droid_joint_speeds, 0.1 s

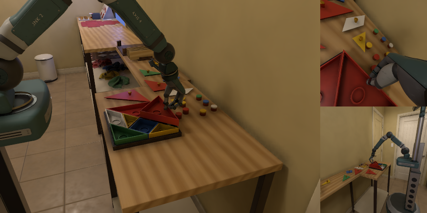R joints -5 40 101 24 1, 587 64 59, -37 -2 -93, 93 7 -37, 0, tips 14 33 125, 18 46 119, 4 46 117. Torso joints 686. Base. Camera 266 -731 532, 29 83 -48, 94 -34 -1

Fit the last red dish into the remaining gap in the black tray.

[0.00, 0.12, 0.00, -0.12, 0.00, 1.00, 0.000, 0.000, 0.000, 0.000, 0.000, 0.000, 0.000, 0.000, 0.000, 0.000, 0.000, 0.000, 0.00]
